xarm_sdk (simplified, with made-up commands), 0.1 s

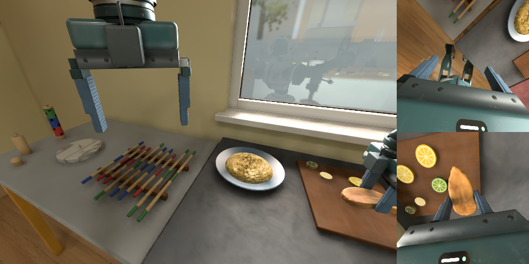R 296 -485 97, -1 0 -100, -88 47 1, 51. L 352 16 318, 0 0 -100, 0 -100 0, 110. Base. Camera 119 -19 409, 87 -18 -45, -21 -98 0
right.set_servo_cartesian([295.6, -484.9, 97.3, 179.2, -0.1, -117.8])
right.set_gripper_position(394)
left.set_servo_cartesian([352.1, 16.1, 318.1, 180.0, 0.0, 0.0])
left.set_gripper_position(850)
base.move(0.0, 0.0, 0.0)

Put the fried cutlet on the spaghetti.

right.set_servo_cartesian([301.6, -481.1, 97.3, 179.2, 0.0, -117.8])
right.set_gripper_position(389)
base.move(-0.2, 0.2, 0.0)
